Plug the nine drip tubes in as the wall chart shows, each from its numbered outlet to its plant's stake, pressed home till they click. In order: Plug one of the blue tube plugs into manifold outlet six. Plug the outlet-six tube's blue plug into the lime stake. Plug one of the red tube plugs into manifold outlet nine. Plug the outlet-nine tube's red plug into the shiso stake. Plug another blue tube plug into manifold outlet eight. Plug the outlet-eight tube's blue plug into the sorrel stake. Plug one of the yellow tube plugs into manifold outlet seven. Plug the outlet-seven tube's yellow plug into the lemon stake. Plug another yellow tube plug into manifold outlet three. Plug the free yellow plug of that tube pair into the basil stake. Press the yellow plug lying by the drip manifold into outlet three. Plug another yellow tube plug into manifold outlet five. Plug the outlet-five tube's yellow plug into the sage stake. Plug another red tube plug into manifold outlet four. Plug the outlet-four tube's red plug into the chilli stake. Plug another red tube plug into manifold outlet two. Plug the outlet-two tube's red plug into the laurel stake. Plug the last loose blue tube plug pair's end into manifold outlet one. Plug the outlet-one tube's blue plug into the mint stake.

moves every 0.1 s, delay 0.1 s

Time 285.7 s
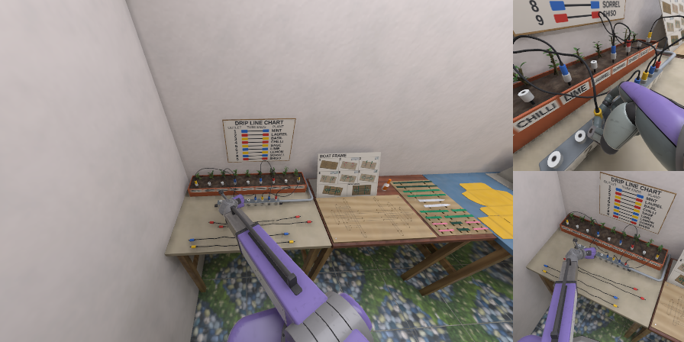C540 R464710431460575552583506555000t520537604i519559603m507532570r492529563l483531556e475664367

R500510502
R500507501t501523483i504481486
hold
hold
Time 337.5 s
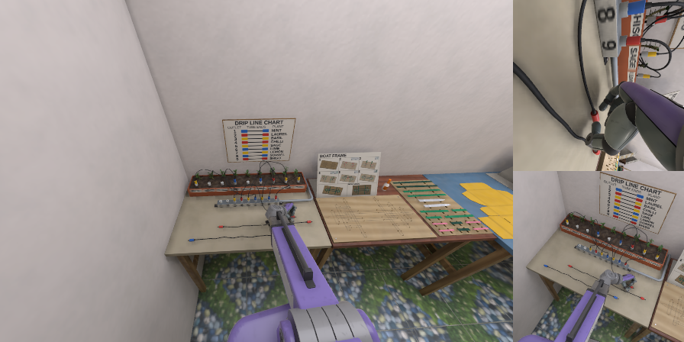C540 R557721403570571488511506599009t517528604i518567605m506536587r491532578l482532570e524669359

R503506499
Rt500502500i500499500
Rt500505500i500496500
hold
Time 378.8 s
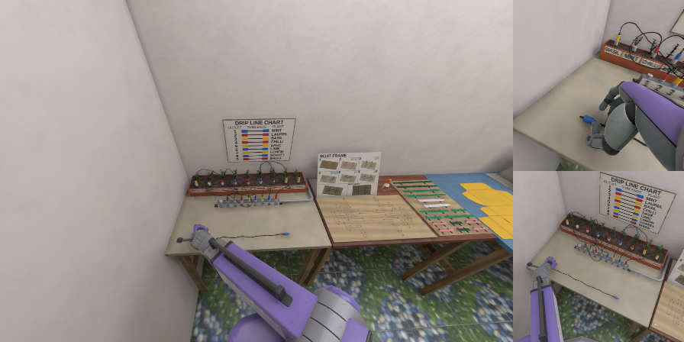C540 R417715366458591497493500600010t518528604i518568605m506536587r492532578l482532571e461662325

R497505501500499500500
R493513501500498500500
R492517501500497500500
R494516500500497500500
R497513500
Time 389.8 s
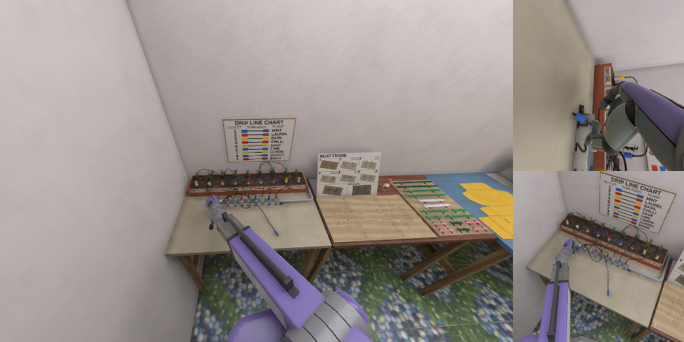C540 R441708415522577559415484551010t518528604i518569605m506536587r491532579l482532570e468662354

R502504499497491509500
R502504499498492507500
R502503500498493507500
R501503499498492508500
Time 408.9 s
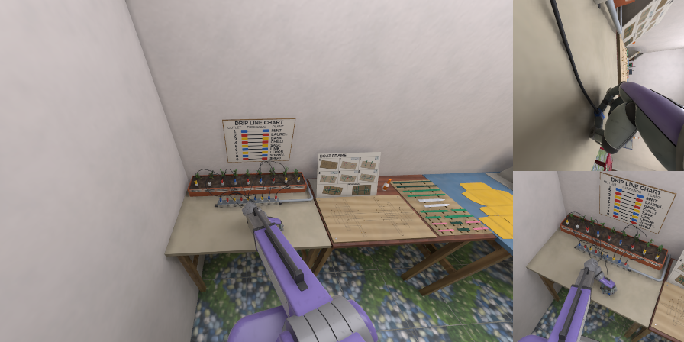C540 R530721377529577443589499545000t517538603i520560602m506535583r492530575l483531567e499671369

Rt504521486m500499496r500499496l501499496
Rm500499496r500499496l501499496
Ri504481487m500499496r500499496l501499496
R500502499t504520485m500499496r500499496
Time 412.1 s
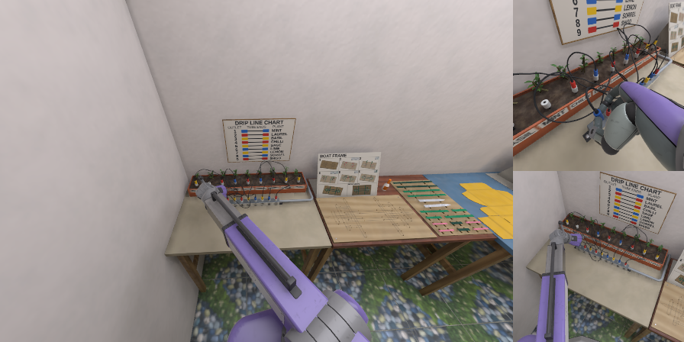C540 R439689425456581539581517556000t518537604i519559604m507533570r492529563l483531556e455642367

R469507545516500512500
R473508545515500511500t503523483i504479484
R479508541510500507500
R485507535
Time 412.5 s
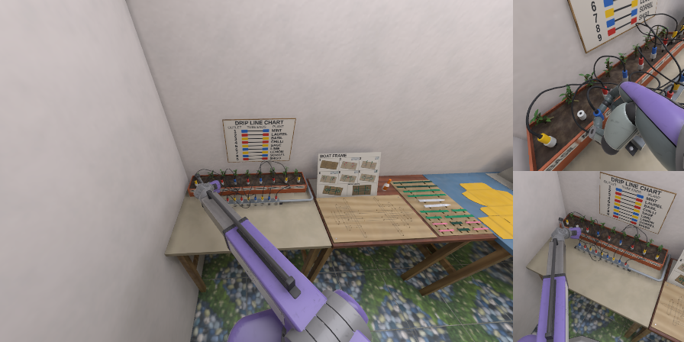C540 R426691443445564554578517560000t518537604i519559604m507533570r492529563l483531556e448652377

R490505528
R494504521
R498501512t504521485i504481486
R500500504t503517489i503485490m500500499l501500500
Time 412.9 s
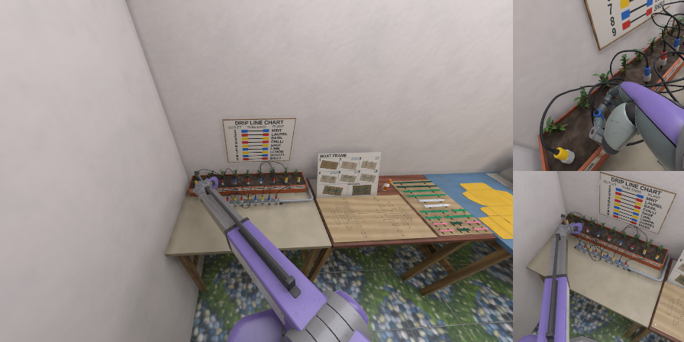C540 R421694454443560556578517560000t517537604i520559603m507533570r492529563l483531556e443656387

Rt502513492i502489493m500499499r500500498l500500499
Rt502512493i502490494
Rr499500499l500500501
Rm500501501
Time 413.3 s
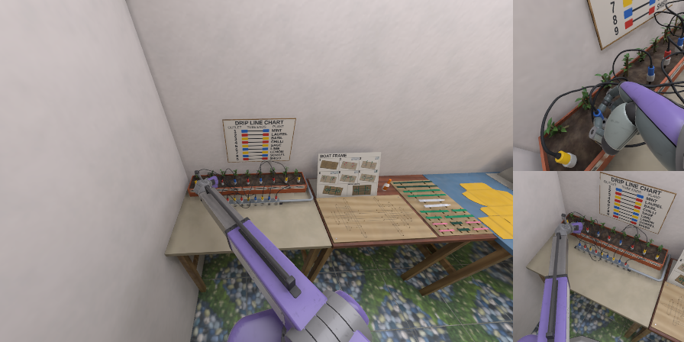C540 R420694455443560556578517560000t517537604i520559604m507532569r493528563l483531555e443656388

hold
hold
R502498498502499499500
R503499497503499498500
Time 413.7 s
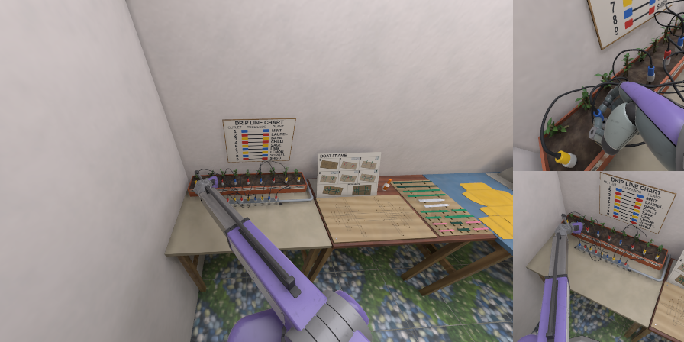C540 R420694455443560556578517560000t517537604i519559604m507533570r492528563l483531556e443656388

R503500497
R502502499
R501504500
R501505500
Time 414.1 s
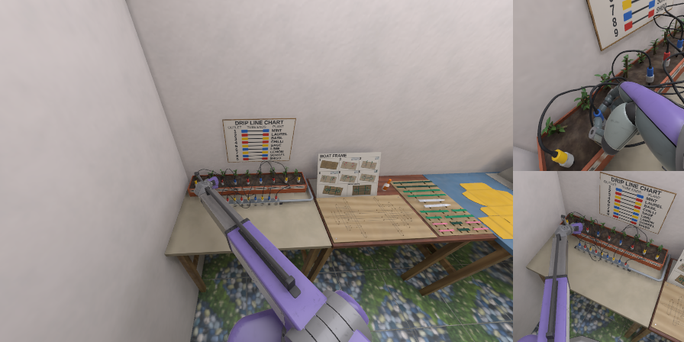C540 R421695455444560557578514562000t517537604i519559604m507533570r492528563l483531556e443658387

R501503499
Rt502514492i503488493
Rt502517490i503486491
Rt502519487i504484489
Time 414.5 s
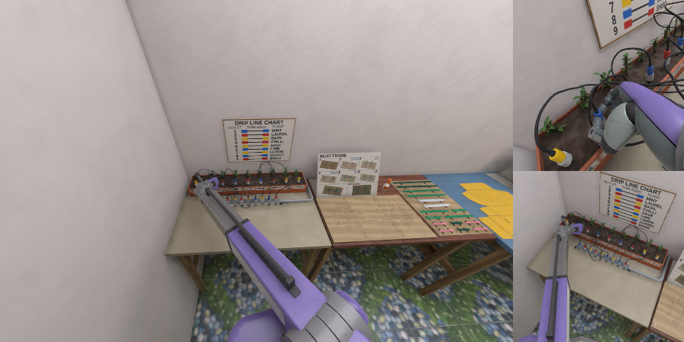C540 R421696455444560558578514561000t518537604i519559603m507533570r492528563l483531556e443659387

Rt502522485i504482487
R500501500t503524483i505480485
R500503500
R500505500
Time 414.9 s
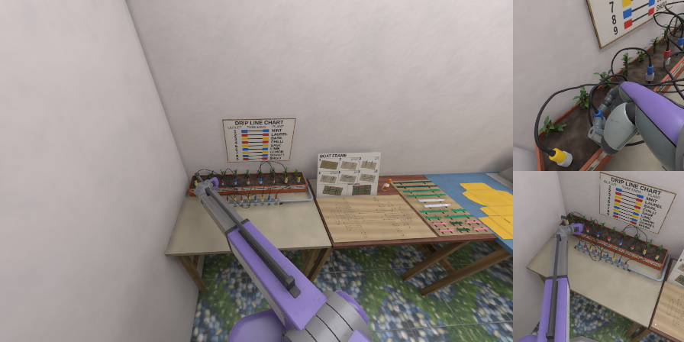C540 R421696455444560558578514561000t518537604i519559603m507533570r492528563l483531556e443659387

R500507500
R500508501
R499510501
hold
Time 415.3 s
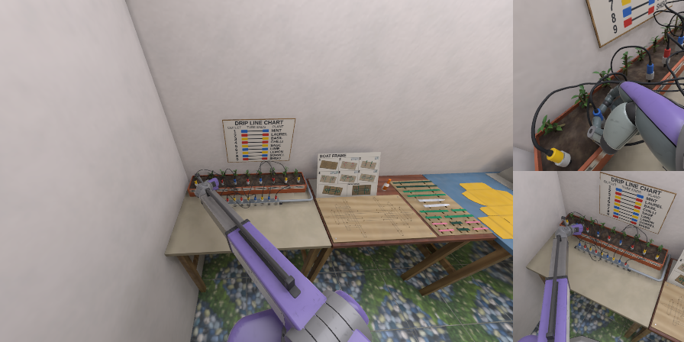C540 R420696457444559557577513562000t520536604i519558602m507533570r492528563l483531556e442659390

hold
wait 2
R499501501
R499498501t501524483r500501500l501500502
Rt500517490i503487492m500500503r500500503
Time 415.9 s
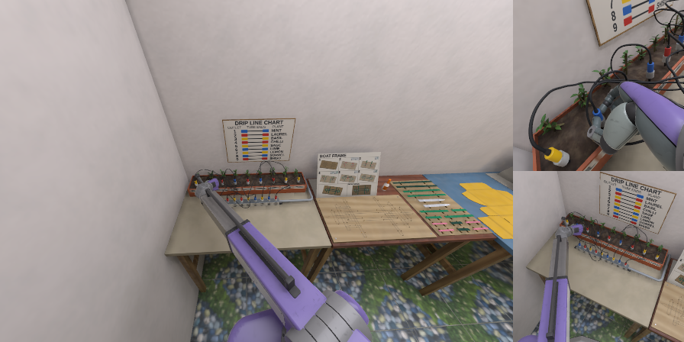C540 R420697457444560557578513562000t520537604i519558602m507533570r492528563l483531556e442660390

R499498500t499503496i500500499m500501510r500501510l500500506
Rt498493500i498509503m500501513r500501508l500501512
Rt498491499i498511503m499503512l500500507
Rt497488501i498510503r500501504l500500504
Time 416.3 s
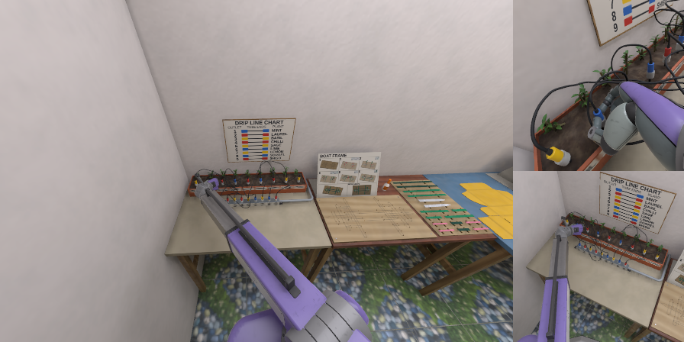C540 R421698455444560557578514561000t518535604i519562603m507533579r492529571l483531562e443661387

R501498500t500494500i500504500m499503504r499501503l500501502
Rm500501502r499501503l500501502
Rt501501500i500499500r499501503l500501502
Rr500501502l500501502
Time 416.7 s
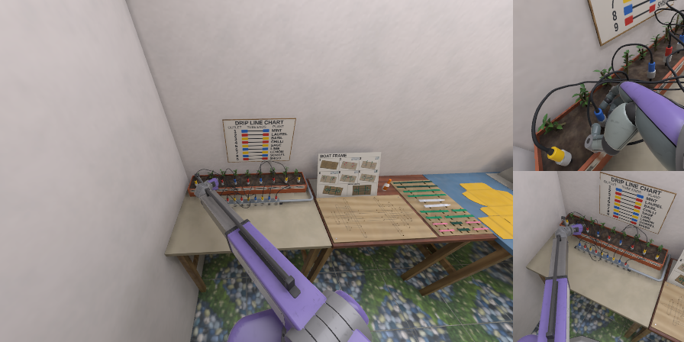C540 R421698455444560557578514561013t517525604i518570605m506536586r491531576l482532567e443661387

hold
Rl500500502
Rl500500502
hold
R503493497
R507484493l500500501
R511471490t500496500i500503499
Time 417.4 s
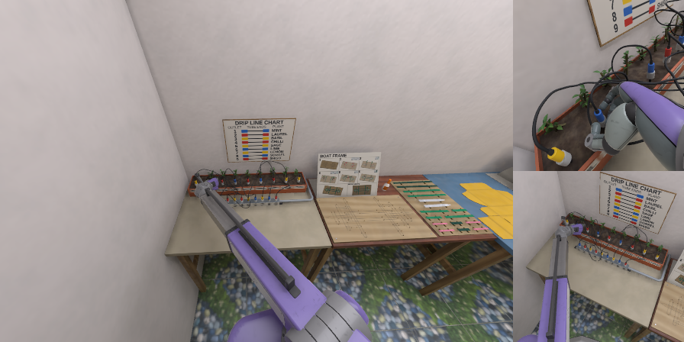C540 R421696455444560557578514561012t517526604i517570606m506536586r491532578l482532570e443660387

R513457488t499493501i499506499
R511448488t499491502i499510500
R507441489t498489506i498514506
R502450481t498488510i498517512
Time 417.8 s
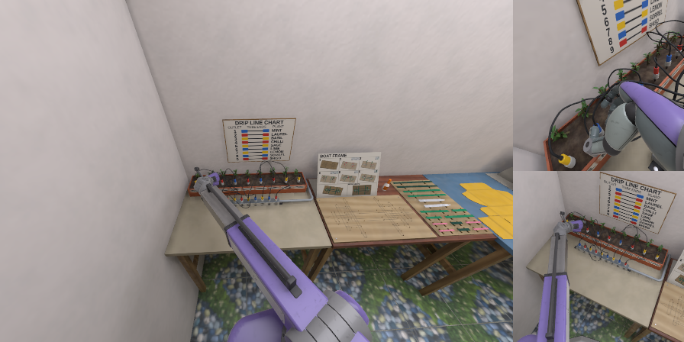C540 R425680450444560557578514562023t517519606i516578606m506536586r491532578l482532570e447648383

R498466464t499488513i499517513
R497483447t498490511i501507509
R497494440t500490506i503499504
R496503440t501490503i501501501
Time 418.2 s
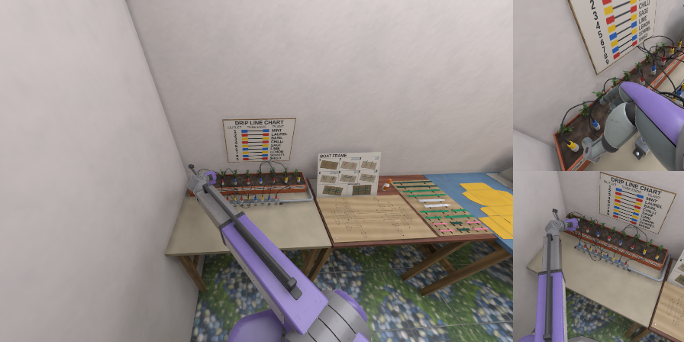C540 R424668436444560557578514561047t514504620i515595620m506536586r491532578l482532570e448635371

R496509440t502489501i500508499
R496514441t501491500i499510497
R496517443t499494500
R497518449
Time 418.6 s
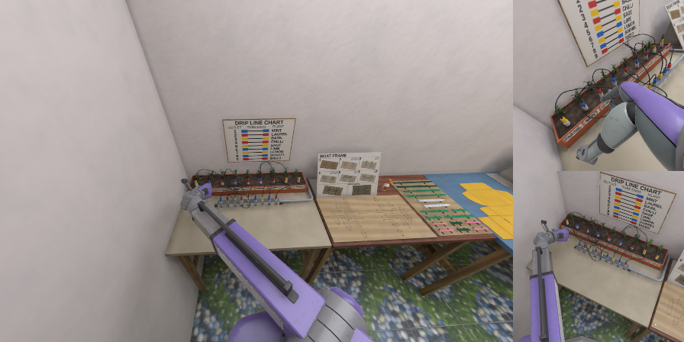C540 R422672413444559558578514561062t516492622i516602619m506536586r491532578l482532570e448637350

R497517458
R498515468
R498514475
R500509484
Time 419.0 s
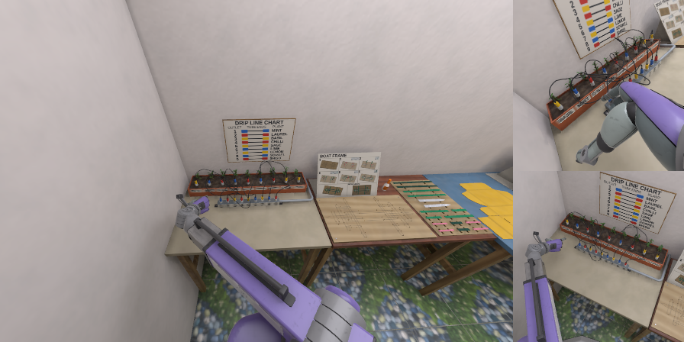C540 R421679397444559558578514561065t515490622i516603619m506536586r491532578l482532570e448644333

R501505492500500500500
hold
R501499500
hold
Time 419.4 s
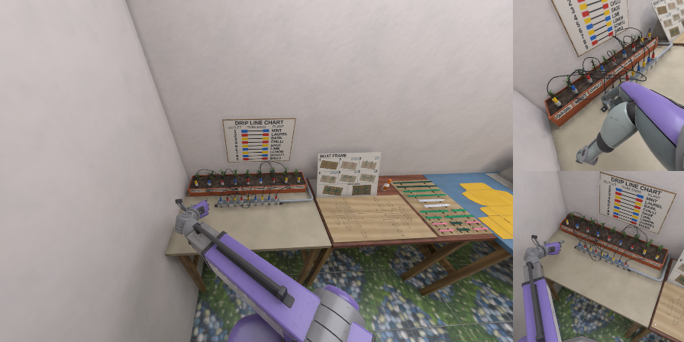C540 R421680395444559558578513561065t515490622i516603619m506536586r491532578l482532570e448645331

hold
hold
hold
hold
hold
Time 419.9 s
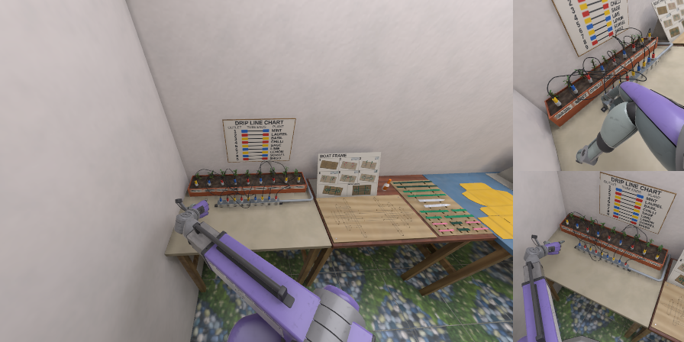C540 R421680395444559558578513561065t515490622i516603619m506536586r491532578l482532570e448645332

hold
hold
hold
hold
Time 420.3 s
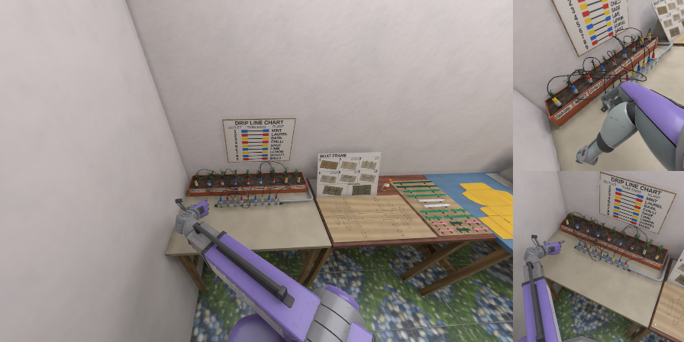C540 R421680395444559558578513561065t515490622i516603619m506536586r491532578l482532570e448645332

done
